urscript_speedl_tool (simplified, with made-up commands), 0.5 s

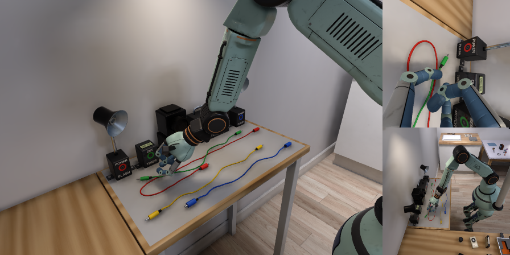R -134 442 608, -72 68 10, -23 -37 90, 26, tips 0 -17 140, -18 -10 95, -22 13 146. Base. Camera 494, -3 46 89, 100 6 0

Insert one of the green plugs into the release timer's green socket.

speedl(in_tool([0.017, 0.002, 0.023, 0.01, -0.01, 0.00]), a=5)
rq_move(216)
set_thumb([0.000, -0.001, 0.002])
set_index([0.000, 0.000, 0.000])
set_middle([0.000, 0.000, 0.000])
set_base([0.000, 0.000, 0.000])
